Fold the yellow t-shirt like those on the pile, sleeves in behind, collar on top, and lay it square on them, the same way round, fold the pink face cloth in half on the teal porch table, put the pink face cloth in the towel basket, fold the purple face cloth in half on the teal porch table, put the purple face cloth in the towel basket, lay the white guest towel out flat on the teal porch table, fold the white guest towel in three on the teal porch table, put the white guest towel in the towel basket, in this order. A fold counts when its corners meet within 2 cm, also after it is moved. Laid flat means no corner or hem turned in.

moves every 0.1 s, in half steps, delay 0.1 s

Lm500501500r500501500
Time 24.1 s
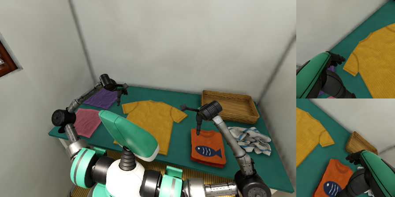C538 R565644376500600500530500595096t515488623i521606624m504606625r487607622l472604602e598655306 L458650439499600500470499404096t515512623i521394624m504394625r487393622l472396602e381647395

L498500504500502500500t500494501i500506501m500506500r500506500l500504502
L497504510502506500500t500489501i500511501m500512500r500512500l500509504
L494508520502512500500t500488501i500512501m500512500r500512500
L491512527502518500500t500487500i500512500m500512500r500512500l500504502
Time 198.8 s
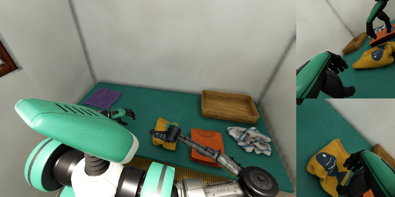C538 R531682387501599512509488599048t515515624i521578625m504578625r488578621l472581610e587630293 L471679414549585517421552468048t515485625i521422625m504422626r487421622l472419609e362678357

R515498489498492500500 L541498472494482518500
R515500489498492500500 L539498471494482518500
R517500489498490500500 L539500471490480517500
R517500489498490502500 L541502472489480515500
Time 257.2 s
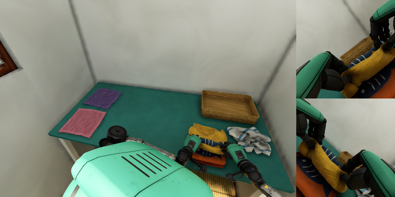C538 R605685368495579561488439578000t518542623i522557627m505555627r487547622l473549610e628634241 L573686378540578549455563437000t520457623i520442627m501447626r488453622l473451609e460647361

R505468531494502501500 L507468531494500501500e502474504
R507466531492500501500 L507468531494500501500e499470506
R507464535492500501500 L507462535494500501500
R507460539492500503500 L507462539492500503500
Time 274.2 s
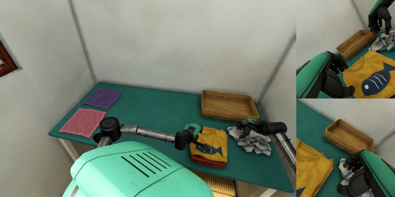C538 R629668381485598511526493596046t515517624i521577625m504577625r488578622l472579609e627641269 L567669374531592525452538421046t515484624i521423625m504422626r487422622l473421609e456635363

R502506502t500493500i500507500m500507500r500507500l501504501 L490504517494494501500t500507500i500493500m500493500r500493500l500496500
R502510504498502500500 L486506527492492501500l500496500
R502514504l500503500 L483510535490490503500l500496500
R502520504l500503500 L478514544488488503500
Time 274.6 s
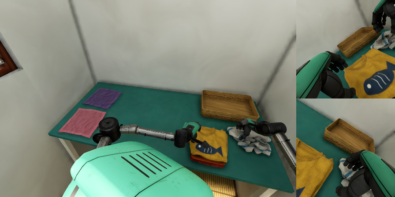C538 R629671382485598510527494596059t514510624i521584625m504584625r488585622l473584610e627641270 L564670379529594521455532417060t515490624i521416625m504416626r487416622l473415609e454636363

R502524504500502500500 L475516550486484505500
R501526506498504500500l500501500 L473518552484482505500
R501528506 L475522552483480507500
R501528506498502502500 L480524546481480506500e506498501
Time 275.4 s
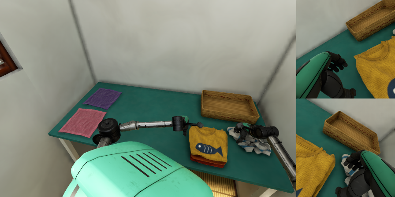C538 R630683384485598508531497595060t514510624i521584625m504584625r488585622l473587609e626646273 L556681397519598504477508403060t515491624i521416625m504415626r487415622l473413609e456639362

R501542508498500502500 L500556522490488501500
R501546508498502502500 L501558514492488501500
R499548506498502500500 L499558508494490501500e514518495
R498546504 L502554502496496502500
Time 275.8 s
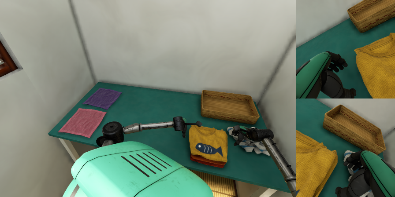C538 R630693386484598506532499595060t514510624i521584625m504584625r488585622l473587609e624649275 L556693401517598498485501401060t515491624i521416625m504415626r487415622l473413609e459644361

R496540502 L502544500
R494534501 L502532498
R494522501500500500500e500498504 L504522498
R490512503e499498506 L512510497
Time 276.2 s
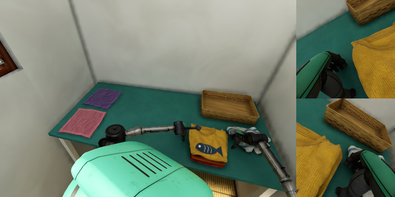C538 R629701387484599506532499595060t514510624i521584625m504584625r488585622l473587609e624651276 L557702401517599497486499401060t515491624i521416625m504415626r487415622l473413609e461647360

R485500507 L520502496
R479498508 L523496494
R479494506 L523494494
R479492506 L521492492
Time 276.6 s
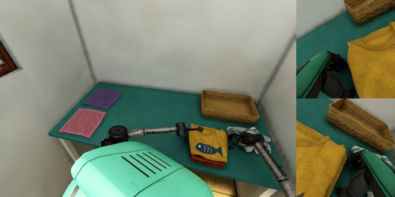C538 R625702388484599506532500595060t514510624i521584625m504584625r488585622l473587609e623651277 L561703400517599497486500401060t515491624i521416625m504415626r487415622l473413609e465648360

R479490506 L519490492
R481490506 L519488494
R484490505 L516490495
R486490505 L516490495
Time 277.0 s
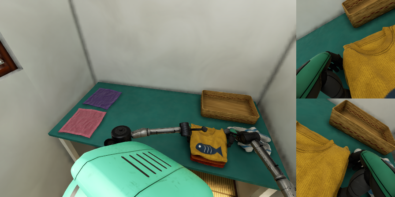C538 R622700389484599506532500595060t514510624i521584625m504584625r488585622l473587609e623651278 L565701399517599497486500401060t515491624i521416625m504415626r487415622l473413609e469647359

R488492503 L512492495
R490494503 L511494495
R494496501
L502496500
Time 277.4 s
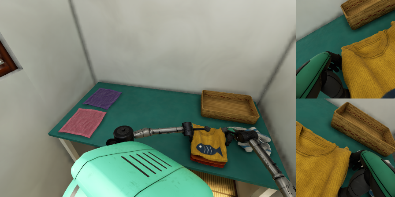C538 R619699390484599506532500595059t514510624i521584625m504584625r488585622l473587609e623651279 L568700398517599497486500401060t515491624i521416625m504415626r487415622l473413609e471647358

L500498500
hold
hold
hold
R508498497 L492498501
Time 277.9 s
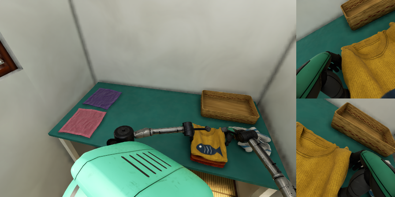C538 R619699390484599506532500595059t514510624i521584625m504584625r488585622l473587609e623651279 L568699398517599497486500401060t515491624i521416625m504415626r487415622l473413609e471647358

R519498494t501503500i500497500m500497500r500497500l500498500 L482498504t500496500i500503500m500503500r500503500l500502500
R527494490t501508500i500496500m500498500r500494500l500494500 L469494507t500492500i500504500m500502500r500506500l500506500e471492509
R529486487498500502500t502525496i500487499m500494499r500494500l500494500 L463488509t502475496i500513499m500507498l500506500e461488512
R528466484t503539489i500479496m500489498r500495500l500495500 L459470506504504500500t503462490i500520497m500511498r500505500l500505500
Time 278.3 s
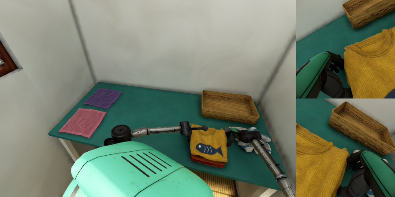C538 R624697388483598505532500595045t516519624i521578625m504581625r488580622l473581609e624650277 L562698399517598498486500401046t515481624i521421625m504419625r487420622l473418609e466645360

R521450486t503538487i500478496m500486498r500494500l500494500 L462458501506506503500t503463487i500521495m500514497r500506500l500506500
R513436487t502522491i500484496m500487498r500491500l500491500 L466444497506508505500t502478492i500516497m500512499r500509500l500509500
R505450488500498498500t498472508i500512503m500502502r500498500l500498500 L474456494504506504500t498527508i500489503m500498502r500502500l500502500
R501474494 L488476497
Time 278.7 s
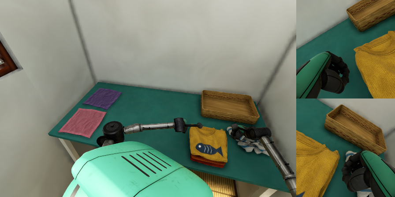C538 R628686386484599505531500595003t517547616i521561622m504568623r488572622l473574609e625646275 L555688399515599501481504402003t517453617i521438623m504432624r487428622l473426610e457641362

Rt498472508i500513503
hold
R500498500t500499501i500499500m500499500r500498500l500499500 L500498500t500501500i500501500m500501500r500502500l500501500
R498490498 L492490499500502500500t500499500
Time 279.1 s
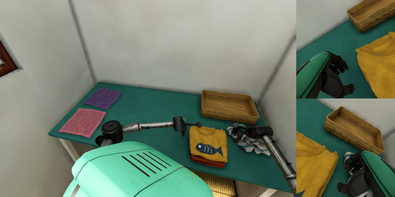C538 R628685385484599505531500595039t515520625i521573625m504573625r488574622l473576609e625646275 L554688399515599501481504402038t515480624i521427625m504426625r487426622l473424610e457641362

R494482495t500502500 L484480499500506502500
R486472495500500498500 L472468501500508504500
R478462494 L459460504500512504500
R462456495498498498500 L445454509499516506500
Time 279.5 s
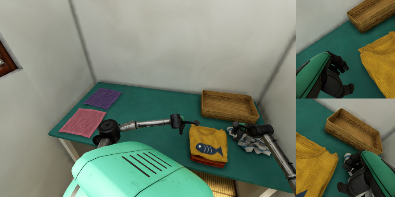C538 R625680385485599505531500595037t515521624i521573625m504573625r488573622l473575609e626645274 L549682399513599500475503403037t515479624i521428625m504427625r487427622l473425610e451638363

R442456495498498498500 L432454516499518508500
R426466497 L424462521499518508500e430478496
R416478498498500498500 L419476525497520506500e428482491
R411490502498502496500 L425488527499518506500
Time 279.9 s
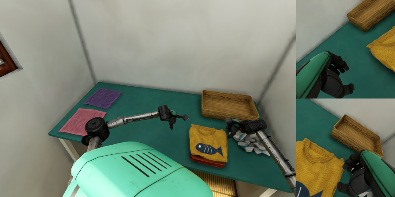C538 R611673384486599504531500595036t515521624i521573625m504573625r488573622l473575609e625643276 L533674403507600498462501408037t515479624i521428625m504427625r487427622l473425610e436634362

R411496506500506498500 L433494528502518504500
R411500508500506500500 L443500527504516502500
R411502508500506498500 L449502528504512502500
R411502510500506498500e482504543 L455502528502510502500
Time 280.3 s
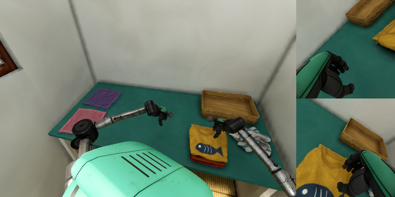C538 R589673385488599505535499594036t515521624i521573625m504573625r488573622l473575609e623645283 L519674410504600499450502413037t515479624i521428625m504427625r487427622l473425610e425635359

R411502512502504500500e480504546 L457502528502510502500
R411504512502504500500e475506550 L459502528502508502500
R411506512500504498500 L461504529502508502500
R410504514500504498500 L461502529502508502500
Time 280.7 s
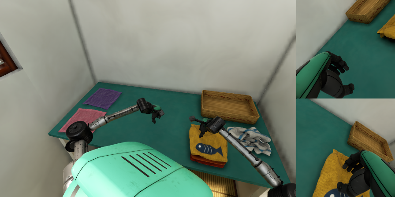C538 R572673387489599506538498593036t515521624i521573625m504573625r488573622l473575609e617647294 L511674415503600500445502416037t515479624i521428625m504427625r487427622l473425610e420635356

R411506512500504500500 L463506527502508502500
R411508512500504500500 L463506527502508500500
R412508514500504498500 L465508527502508500500
R421508513e455500548 L466508525502506502500e487496493
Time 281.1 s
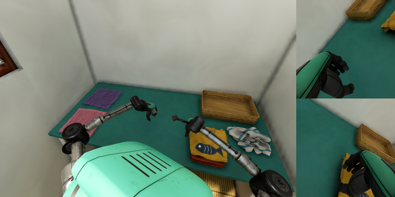C538 R553675390490599506541498591036t515521624i521573625m504573625r488573622l473575609e607649306 L503676421502600501440502420037t515479624i521428625m504427625r487427622l473425610e416637355

R433506510502502500500 L472506522502506502500
R449504507 L478502516502504500500
R461504505500502500500 L487504511500502500500
R480502502 L491502507500502500500
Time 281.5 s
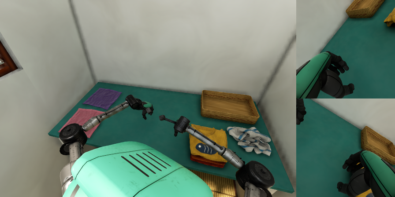C538 R540676392490599507542498591036t515521624i521573625m504573625r488573622l473575609e600649312 L498677425502600502438503422037t515479624i521428625m504427625r487427622l473425610e415636354

R494502501
hold
R500500498
hold
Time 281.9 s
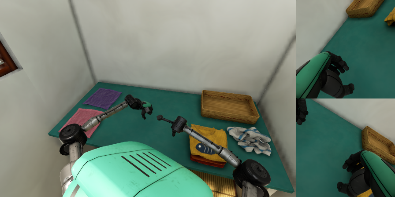C538 R540677392490599507542498591036t515521624i521573625m504573625r488573622l473575609e599649313 L498677426502600502437503422037t515479624i521428625m504427625r487427622l473425610e415636354

hold
hold
L502498498
hold
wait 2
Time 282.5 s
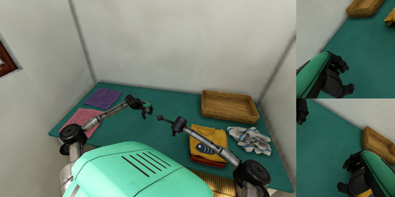C538 R540677392490599507542498591036t515521624i521573625m504573625r488573622l473575609e599649313 L498677425502600502437503422037t515479624i521428625m504427625r487427622l473425610e415636354

B500502501
B502508507
B504519517
B506531527
B507542536
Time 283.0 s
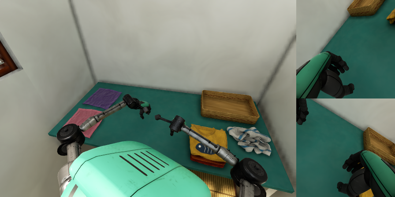C538 R532677395489599507539498592036t515521624i521573625m504573625r488573622l473575609e590649321 L489677427501600502440502420037t515479624i521428625m504427625r487427622l473425610e404636353

B509551543
B510558549
B510562553
B510564555
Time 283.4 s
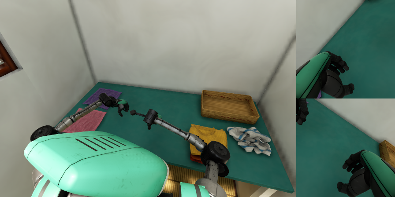C538 R491677409489599505527498596036t515521624i521573625m504573625r488573622l473575609e558649344 L445677435501600502451502413037t515479624i521428625m504427625r487427622l473425610e369636349

B510565555
B510563554
B509559551
B508552546
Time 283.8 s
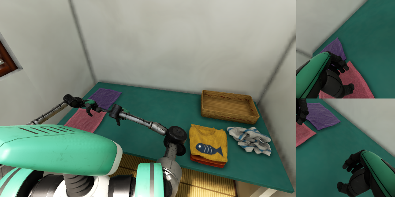C538 R435677418488599503509498600036t515521624i521573625m504573625r488573622l473575609e519649364 L384677435501600502468503405037t515479624i521428625m504427625r487427622l473425610e331636339

B507544538
B506534530
B505524521
B503512511
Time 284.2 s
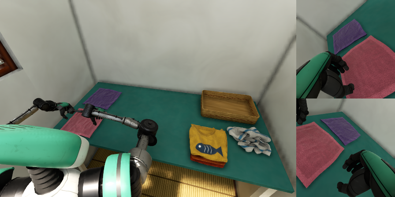C538 R406677418489599502499498600036t515521624i521573625m504573625r488573622l473575609e494649372 L354677430501600503477503403037t515479624i521428625m504427625r487427622l473425610e310636330

hold
hold
hold
hold
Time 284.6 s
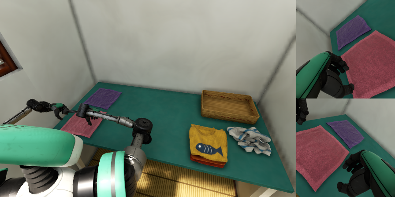C538 R406677418488599502499498600036t515521624i521573625m504573625r488573622l473575609e493649373 L354677430501600502477503403037t515479624i521428625m504427625r487427622l473425610e310636329

hold
hold
hold
hold
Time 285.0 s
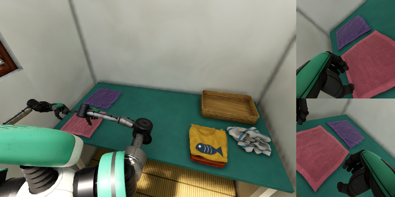C538 R405677418488599502499498600036t515521624i521573625m504573625r488573622l473575609e493649373 L353677430501600502477503403037t515479624i521428625m504427625r487427622l473425610e309636329

hold
R498500500
R494506499 L494506499
R492514497 L490514499
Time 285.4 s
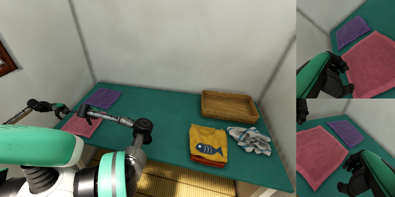C538 R405677418488599502499498600036t515521624i521573625m504573625r488573622l473575609e493649373 L353677430501600503477503403037t515479624i521428625m504427625r487427622l473425610e309636329

R486524497 L484524499
R480530498 L480532498
R474538498500502498500 L474540498
R470544495 L470544497
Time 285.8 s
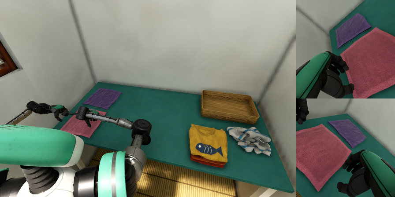C538 R401684417489599502499498600036t515521624i521573625m504573625r488573622l473575609e489652373 L349684430501600502477503403037t515479624i521428625m504427625r487427622l473425610e308639327

R470548495 L468548495
R474548496502502500500 L472550495
R478550496 L478552496
R482552496e484514497 L482552496
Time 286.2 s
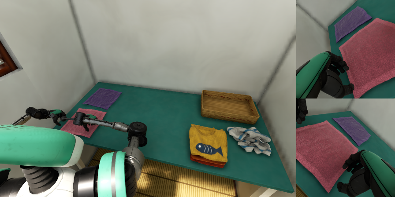C538 R395693417489599502500497600036t515521624i521573625m504573625r488573622l473575609e484657372 L343694429501600502477502403037t515479624i521428625m504427625r487427622l473425610e307642325

R488546497 L488548497
R494538497500500500500 L492540497
R498532498 L496530500
R498522498 L498522500
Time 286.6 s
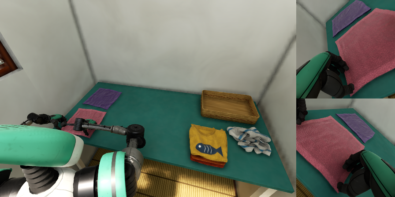C538 R393703416489599502500498600036t515521624i521573625m504573625r488573622l473575609e482660371 L341704428501600502477502403037t515479624i521428625m504427625r487427622l473425610e308645324

R500510498
R500502500 L500502498
R500500500
hold
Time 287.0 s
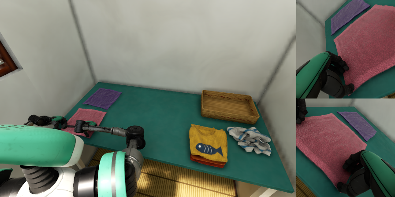C538 R393705416489599503500497600036t515521624i521573625m504573625r488573622l473575609e482660370 L341706428501600503477503403037t515479624i521428625m504427625r487427622l473425610e308646324

hold
R500502500 L500502500
R500504500 L500506500
R500506500 L500506500
R500508500 L500506500
L500508500
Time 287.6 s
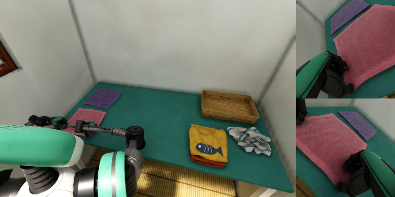C538 R393706416489599503500497600036t515521624i521573625m504572625r488573622l473575609e482661370 L341706428501600503477503403036t515479624i521428625m504427625r487427622l473425610e308646324

hold
R498508500 Lm499501500
L500508500
Rm500500501
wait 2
Rt500501500r500497500l500496500 Lt500497500i500502500m500501500r500504500l500505500
R498508498t501511498i500495499m500497499r500495500l500494500 L498508498t501487498i500507499m501504499r500506500l500506500
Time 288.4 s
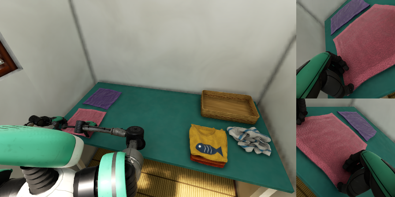C538 R393706416489599503500497600036t515521624i521572625m504572625r488573622l473575609e482661370 L341707428501600503477503403036t515479624i521428625m504428625r487428622l473425610e308646324

R498508496t502525493i500488497m500494498 L498508496t503473493i500514497m501508498l500506500
R497506494t504537486i500481495m500489497r500497500 L498508496t505462484i500521493m501512496r500504500l500504500
Rt504533484i499481494m500489497r500497500l500497500 L498506496t504469486i499519494m500511497r500504500l500505500
R499504494t502519491m500490498r500495500l500496500 L497504494t501485493i499513496r500505500l500505500
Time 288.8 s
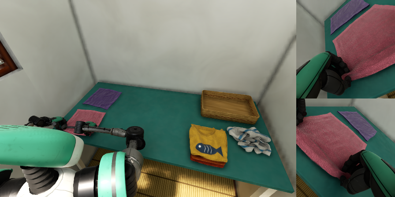C538 R392706415489599503500497600002t517546618i521562623m504565623r488567621l473569610e482661370 L341707428501600503477503403002t517454618i521438623m505437623r487435622l472433610e307647324

R499506494i499486496l500495500 L497504494t501487495
R497506494t502514493r500496500l500496500 L497506494t501490496i500513497m500506499r500504500l500504500
R497506494t503517492i500484495m501490498r500496500l500496500 L497508494t501489495r500504500l500503500
R499508494t502515493i500485495m501491498 Lt501491496l500503500
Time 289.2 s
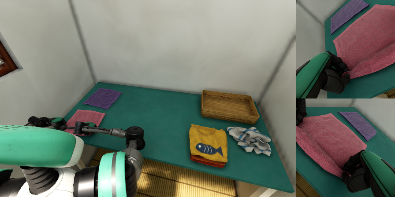C538 R392706414489599503500497600002t516546618i520562624m504564624r488562621l472564610e481661370 L341707427501600503477503403001t517454619i520438624m504438624r487439622l472437610e307646323

R499508494t503520490i500482494m501489497r500497500l500497500 L499508494t501486494i500515495m500507498r500503500l500503500
R499508494 L497510494
R497508492t503523487i500480492m500488496r500498500l500498500 L497510492t502478488i499520492m501510497
R495508491t503524486i500479492m500487496r500498500 L497510490t502475486i499522491m501511496r500501499l500502500
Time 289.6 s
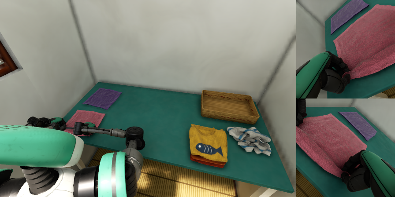C538 R392706414489599503500497600001t517546619i520561625m504563624r488559622l472561610e481661370 L340707426501600503477504403001t518455620i521438625m504440624r487443622l472441610e306646322

R495508491t503525486l500499500 L497510490
Ri498479491r500498500l500499500 Lt502474485i498523491r500501500
Rt502526485i497479491m501487495r500498500l500498500 Lm500510496r500502500l500501500
R500508498t502527484m501486495r500498500 L500510498t501474484i495524490m500510496l500502500
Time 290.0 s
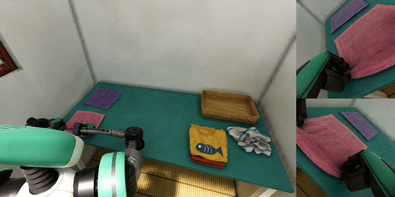C538 R391706413489599504500497600001t518546620i522561625m503562625r488557622l472559610e481662370 L340707425501600504477504403000t520454620i524438625m504443624r487444622l472442610e306646321

Ri498478490 Lt501473484i496525490r500502500
Rt502527484l500499500 Lr500502500
Ri494479491r500499500l500498500 Lm501510496l500501500
Rt502525485i490481492m502489496 Lt502472483i496526489r500502500l500502500
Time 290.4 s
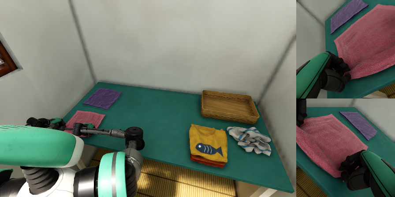C538 R391706412489599503500497600000t518548619i530558624m503558624r488555621l472557610e481662370 L340707425501600503477504403000t519454620i523439626m503444624r487447621l472444610e306646321

L498510500t502471483
Rt504525485i493479491m501489496r500499500l500499500 Lm501510496
Ri498477490 L500510498i495526489r500501500
R502504500 L500508498t501471482i495527489l501501500
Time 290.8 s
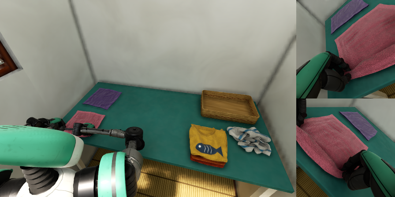C538 R391706412489599503500497600000t514549619i519560625m503557624r488553621l472555610e481662370 L340707425501600503477504403000t520454621i524439626m503447624r487448622l472446610e306646321

R502500500t506525484i501476489m502489496 L500504500t501470482i495527488m502508496r500501500
R504494502 L498496502i497528488m502508496r500501500
R504484504l500499500 L500488502r500501500l500501500
R504474504t505526484 L504478502t502470481m501509495r500501500
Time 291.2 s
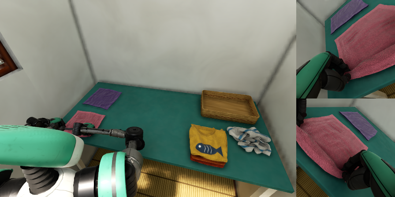C538 R391705412489599503500497600000t516549619i522560626m504558624r488553621l472555610e481661370 L340706425501600503477503403000t520453621i524439627m504447624r487449622l473447610e306646321

R504468502m501488495 L506468503t501469481i495529487m500510495r500501500l500501500
R504470502i498475489 L504466502
R502472502 L502472502
R502478502r500499501 L502478504r500501500l500501500
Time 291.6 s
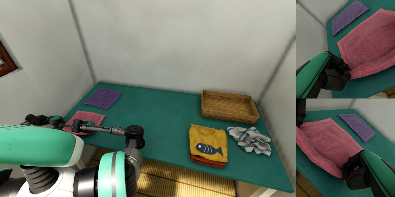C538 R392699413489599503500497600000t516549620i521560626m504558625r488553621l472554610e482659371 L341700425501600503477503403000t519453621i523439627m503448624r487450622l473448610e306644321

R500484502 L502484502i496530487
R502490502 L502488502
Rm501488495
Lt503468480
